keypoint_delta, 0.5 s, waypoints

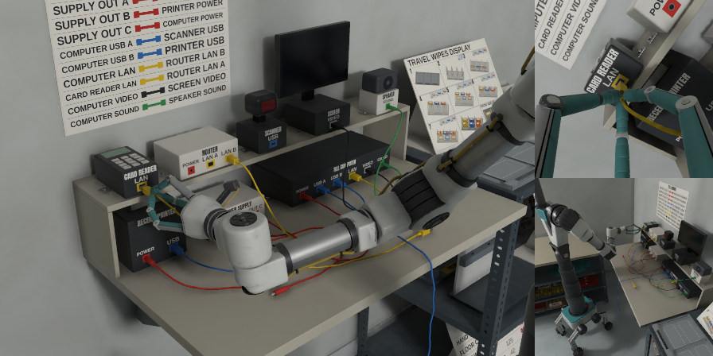R -230 585 1167, -66 10 75, 11 99 -4, 3, tips 0 -10 200, 7 2 200, -7 1 200. Base. Camera 1621, 0 42 91, 100 1 0

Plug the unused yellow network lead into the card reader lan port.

R499499503499505499499496500t500504500i491496496m508496497 B500500500
